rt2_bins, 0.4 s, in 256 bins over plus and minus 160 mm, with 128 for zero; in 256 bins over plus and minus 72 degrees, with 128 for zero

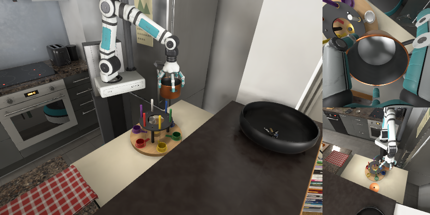R 391 293 322, 0 0 -100, 9 100 0, 132, tips 0 -74 147, 112 -36 130, 45 61 147, -43 59 147, -110 -36 131. Base. Camera 1253 -240 809, -73 40 -55, 47 88 0

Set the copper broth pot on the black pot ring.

0 161 67 146 128 128 104 65 128 128 128 128 128 128 128 128 128 128 128 128 128 128 128 128 128 128
